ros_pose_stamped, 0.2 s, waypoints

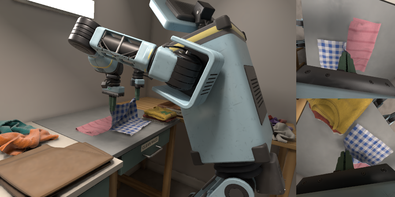R 515 -130 961, -1 0 -100, -84 54 1, 3. L 489 108 939, 4 0 -100, 100 4 4, 2. Base. Camera -200 792 1192, 55 -81 -19, -82 -57 7
right_pose: {position: {x: 0.5147, y: -0.1302, z: 0.9609}, orientation: {x: 0.478, y: -0.878, z: -0.004, w: 0.006}}
right_gripper: {position: 0.0026}
left_pose: {position: {x: 0.4886, y: 0.1079, z: 0.9388}, orientation: {x: 0.693, y: 0.721, z: 0.011, w: 0.015}}
left_gripper: {position: 0.0019}
base: {forward: 0.0000, left: 0.0000, turn_left: 0.000}

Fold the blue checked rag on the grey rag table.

right_pose: {position: {x: 0.5392, y: -0.1295, z: 0.9549}, orientation: {x: 0.489, y: -0.872, z: -0.002, w: 0.003}}
right_gripper: {position: 0.0032}
left_pose: {position: {x: 0.5089, y: 0.1089, z: 0.9357}, orientation: {x: 0.695, y: 0.719, z: -0.001, w: 0.001}}
left_gripper: {position: 0.0030}
base: {forward: 0.0001, left: -0.0001, turn_left: 0.000}
